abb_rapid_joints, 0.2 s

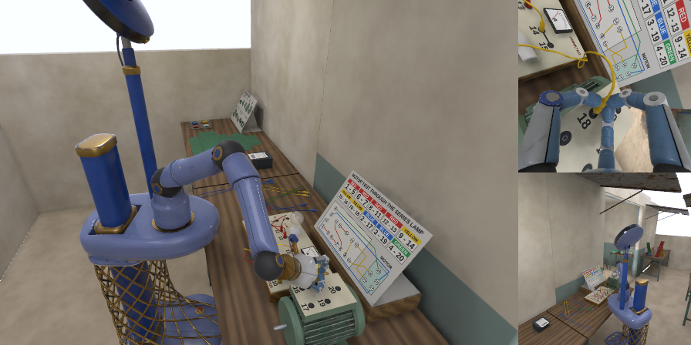R joints 25 53 -35 83 84 80 -59, 588 -277 225, 63 48 -62, 74 -60 29, 6, tips 0 -13 131, 9 6 130, -4 8 130. Torso joints 584. Base. Camera 422 -905 909, -3 88 -48, 100 3 1
MoveAbsJ [25.0,53.3,-35.1,83.0,84.4,80.1,-58.9], vmax, fine, tool0;
g_MoveTo 6.4;
Set_thumb [0.0,-13.5,130.5];
Set_index [8.9,6.3,129.6];
Set_middle [-4.1,8.2,129.9];
Set_torso [584.2];
Set_base [0.0,0.0,0.0];

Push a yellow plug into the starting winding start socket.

MoveAbsJ [23.7,55.7,-38.4,73.9,75.4,82.9,-47.1], vmax, fine, tool0;
g_MoveTo 0.0;
Set_thumb [0.0,-2.4,123.5];
Set_index [-2.4,-1.7,119.7];
Set_middle [1.6,-2.9,120.0];
Set_base [0.0,-0.2,0.0];
